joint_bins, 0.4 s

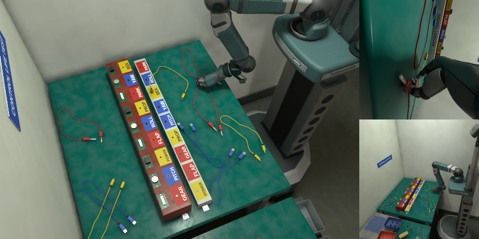R joints 26 82 130 -91 -64, 386 -185 12, 26 -73 -63, 94 34 0, 17, tips 15 24 124, 15 69 125, 7 43 74. Torso joints 783. Base. Camera 879 729 1226, -21 -51 -83, -92 38 0

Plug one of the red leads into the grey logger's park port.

128 128 128 128 128 29 128 132 128 128 125 128 128 128 128 128 128 128 128
